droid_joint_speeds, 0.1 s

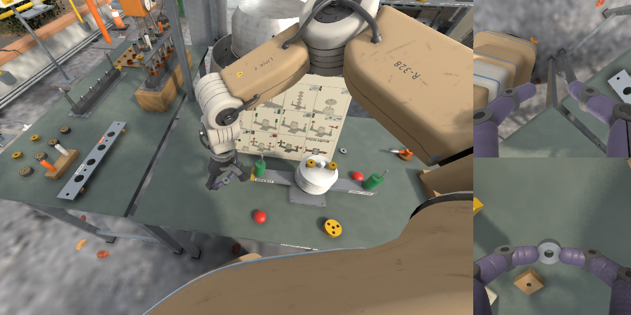R joints 100 3 -121 95 -59 7 71, 361 -98 80, 0 0 -100, -34 94 0, 18, tips 0 -20 130, 0 14 131. L joints 146 58 -137 118 -81 25 -20, 318 414 265, 0 0 -100, 94 34 0, 33, tips 0 25 146, 0 -24 146. Torso joints 597. Base. Camera 85 -24 598, 55 -22 -81, -37 -93 0

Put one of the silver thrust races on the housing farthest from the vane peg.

[0.58, 0.43, 0.21, 0.51, -0.22, 0.37, 0.05, 0.98, 0.000, 0.000, 0.000, 0.000, 0.000, 0.000, -0.01, 0.01, -0.01, 0.00, 0.01, -0.02, 0.00, 0.74, 0.000, 0.000, 0.000, 0.000, 0.000, 0.000, 0.006, 0.000, 0.000, 0.00]
